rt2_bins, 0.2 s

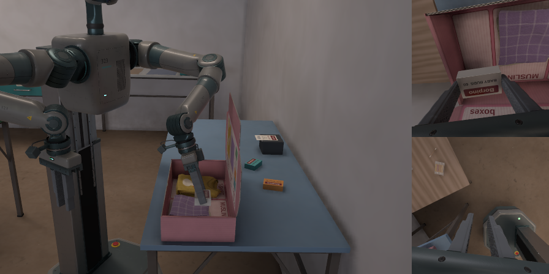R 297 -491 191, 0 1 -100, -98 17 0, 30. L 594 -172 132, 34 1 -94, -40 90 -14, 84. Base. Camera 1025 -1195 752, -36 87 -34, 92 39 3

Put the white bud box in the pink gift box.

0 128 128 128 128 128 128 195 127 127 126 128 128 128 92 128 128 128
